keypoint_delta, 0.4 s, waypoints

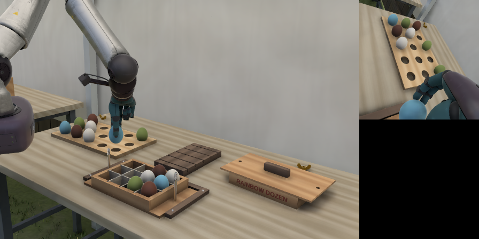R -182 371 1083, -5 100 -1, -14 0 99, 38, tips 15 20 124, 23 73 125, 7 73 125, -10 42 56, -22 42 51. Base. Camera 515, 1 29 96, 100 -3 0

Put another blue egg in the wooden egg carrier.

R536524386494500513498501484t501512498i499495499m500494498r500500500l501499501
